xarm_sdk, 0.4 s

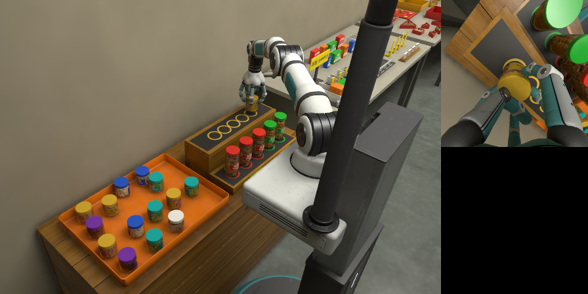R 625 -479 229, -1 0 -100, 8 100 0, 49, tips 0 28 100, 33 -12 148, 21 28 147, -21 28 147, -33 -12 149. Base. Camera -261 839 1141, 50 -62 -61, -76 -65 4
arm.set_servo_cartesian([624.7, -478.6, 229.3, -179.8, -0.3, 175.6])
arm.set_gripper_position(263)
arm.move_thumb(0.0, 28.1, 99.7)
arm.move_index(33.5, -11.8, 148.2)
arm.move_middle(21.1, 27.7, 146.8)
arm.move_ring(-20.7, 27.7, 147.5)
arm.move_little(-33.0, -12.1, 148.6)
base.move(0.0, 0.0, 0.0)

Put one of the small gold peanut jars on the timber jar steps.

arm.set_servo_cartesian([624.1, -475.8, 217.9, -179.8, -0.3, 175.6])
arm.set_gripper_position(182)
arm.move_thumb(0.0, 28.0, 100.5)
arm.move_index(16.3, -5.6, 141.4)
arm.move_middle(14.8, 20.8, 144.0)
arm.move_ring(-14.2, 20.0, 144.3)
arm.move_little(-15.7, -5.8, 141.8)
base.move(-0.1, 0.2, 0.0)
